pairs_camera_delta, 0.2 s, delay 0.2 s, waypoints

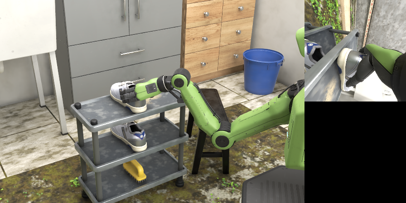R -70 -19 1593, -49 13 86, -82 26 -51, 88, tips 15 -4 124, 21 97 126, 4 99 125, -12 99 122. Camera 1217, 0 -89 -45

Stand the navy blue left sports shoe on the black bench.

position x=+0 y=+0 z=+0 rotation rx=-0.2 ry=-0.2 rz=-0.2 grip=-15 thumb thumb_x=+0 thumb_y=+9 thumb_z=+0 index index_x=+0 index_y=-6 index_z=+0 middle middle_x=+0 middle_y=-8 middle_z=+0 ring ring_x=+0 ring_y=-8 ring_z=+0
